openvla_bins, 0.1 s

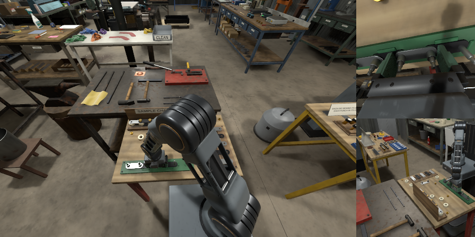R -114 245 704, 1 66 75, 100 -4 3, 91. Base. Camera 724, 0 -66 -75

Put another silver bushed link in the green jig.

128 126 126 128 128 128 249 128 128 128
